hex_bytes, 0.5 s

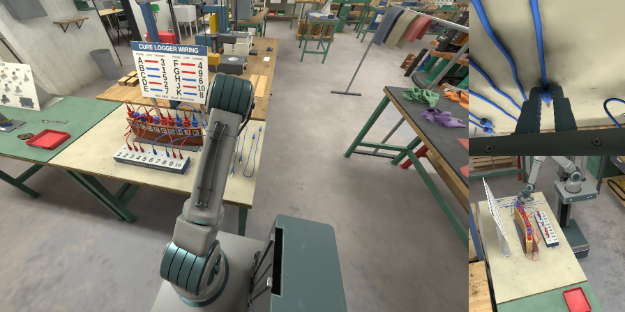R -37 663 680, 13 77 63, -98 0 21, 13. Base. Head -77 47. Camera 680, 0 73 68, 100 0 0

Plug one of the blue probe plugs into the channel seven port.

70B8076D98137DB706FFC800800800800800
